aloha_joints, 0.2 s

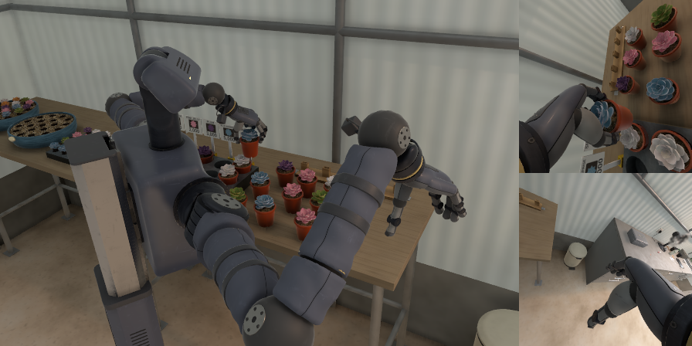R joints 62 100 -18 113 101 -93 20, 364 -450 390, 0 0 -100, 100 0 0, 96, tips 15 -12 123, 21 106 124, 4 106 125, -13 107 122, -28 104 102. L joints 98 98 -92 128 72 -60 8, 432 415 183, 11 26 -96, -93 37 -1, 62, tips 15 -7 124, 24 -84 125, 6 -86 125, -10 -43 56, -22 -41 51. Torso joints 649. Base. Camera -158 -937 875, 36 79 -49, 89 -44 -6
[1.702, 1.718, -1.599, 2.241, 1.252, -1.052, 0.140, 0.65, 0.015, -0.007, 0.124, 0.024, -0.084, 0.125, 0.006, -0.086, 0.125, -0.010, -0.043, 0.056, -0.022, -0.041, 0.051, 1.081, 1.751, -0.321, 1.975, 1.769, -1.616, 0.342, 1.00, 0.015, -0.012, 0.123, 0.021, 0.106, 0.124, 0.004, 0.106, 0.125, -0.013, 0.107, 0.122, -0.028, 0.104, 0.102, 0.649, 0.000, 0.000, 0.000]

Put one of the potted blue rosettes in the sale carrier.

[1.775, 1.853, -1.643, 2.204, 1.332, -1.058, -0.038, 0.50, 0.015, -0.021, 0.124, 0.023, -0.077, 0.125, 0.006, -0.079, 0.124, -0.010, -0.043, 0.056, -0.021, -0.041, 0.052, 1.085, 1.758, -0.330, 1.978, 1.772, -1.609, 0.341, 1.00, 0.015, -0.012, 0.123, 0.021, 0.106, 0.124, 0.004, 0.106, 0.125, -0.013, 0.107, 0.122, -0.028, 0.104, 0.102, 0.650, 0.000, 0.000, 0.000]
